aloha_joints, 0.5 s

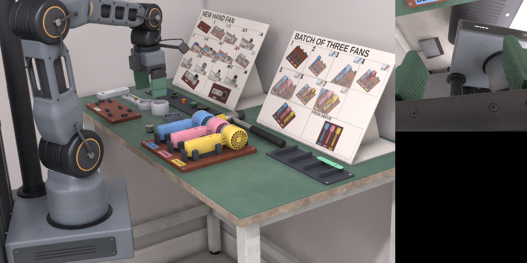R joints -45 -14 119 -1 75 24, 271 209 202, 1 0 -100, 37 -93 1, 88. Torso joints 366. Base. Camera 156 -1458 688, 13 93 -35, 99 -16 -6
[-0.787, -0.237, 2.072, -0.010, 1.303, 0.416, 0.93, 0.366, 0.000, 0.000, 0.000]

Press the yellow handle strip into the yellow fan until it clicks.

[-0.808, -0.245, 2.070, -0.001, 1.319, 0.437, 1.00, 0.366, 0.000, 0.000, 0.000]
